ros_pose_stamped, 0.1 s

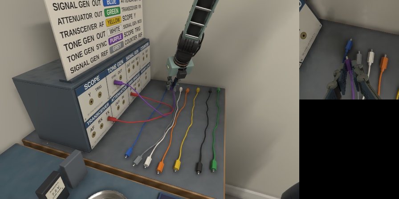R 638 -196 50, 41 -32 -85, -63 -78 -1, 14. Camera 235 477 440, 54 -67 -51, -79 -62 -3
pose: {position: {x: 0.6385, y: -0.1962, z: 0.0495}, orientation: {x: 0.906, y: -0.323, z: 0.258, w: 0.086}}
gripper: {position: 0.0143}

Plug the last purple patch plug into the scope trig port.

pose: {position: {x: 0.6132, y: -0.1936, z: 0.0495}, orientation: {x: 0.928, y: -0.263, z: 0.254, w: 0.071}}
gripper: {position: 0.0004}
